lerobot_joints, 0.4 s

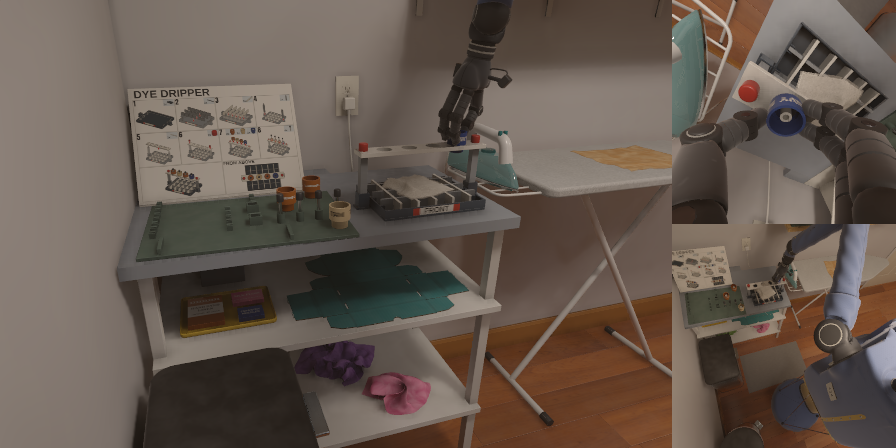R joints 53 133 -118 103 -22 7 37, -70 -959 171, 8 -16 -98, 90 43 1, 37, tips 0 -30 177, 15 31 178, -15 29 178. Torso joints 924. Base. Camera 619 -34 402, -34 -86 -39, -93 37 0
{"j1.pos": 52.6, "j2.pos": 132.7, "j3.pos": -117.5, "j4.pos": 102.7, "j5.pos": -21.8, "j6.pos": 7.2, "j7.pos": 37.0, "grip.pos": 25, "thumb_x.pos": 0.0, "thumb_y.pos": -29.9, "thumb_z.pos": 176.6, "index_x.pos": 15.2, "index_y.pos": 30.7, "index_z.pos": 178.4, "middle_x.pos": -15.2, "middle_y.pos": 29.2, "middle_z.pos": 178.0, "t1.pos": 924.5, "forward.pos": 0.0, "left.pos": 0.0, "turn_left.pos": 0.0}

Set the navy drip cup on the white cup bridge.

{"j1.pos": 52.6, "j2.pos": 132.8, "j3.pos": -117.5, "j4.pos": 102.7, "j5.pos": -21.8, "j6.pos": 7.2, "j7.pos": 37.0, "grip.pos": 34, "thumb_x.pos": 0.0, "thumb_y.pos": -38.4, "thumb_z.pos": 176.9, "index_x.pos": 15.2, "index_y.pos": 37.8, "index_z.pos": 178.4, "middle_x.pos": -15.2, "middle_y.pos": 36.4, "middle_z.pos": 178.1, "t1.pos": 924.5, "forward.pos": 0.0, "left.pos": 0.0, "turn_left.pos": 0.0}
